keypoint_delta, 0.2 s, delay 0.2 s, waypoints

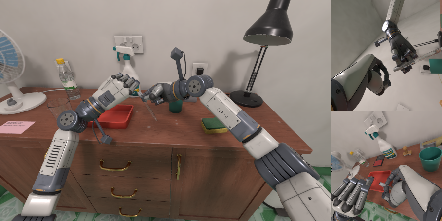R -91 255 449, -91 40 -11, -2 23 97, 0, tips 18 35 106, 19 52 108, 6 45 65, -10 42 57, -22 41 52. L -108 202 464, 37 -4 93, -74 59 32, 0, tips 17 -40 106, 19 -51 108, 7 -44 64, -10 -42 58, -22 -41 52. Camera 405, 0 57 83, 100 0 0

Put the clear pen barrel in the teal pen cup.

R500500500500500500500500500t499501500i501495497m500500500r500500500l501499501 L502503498495500501501494499t501497499i500504497m500500500r500500500l501501501
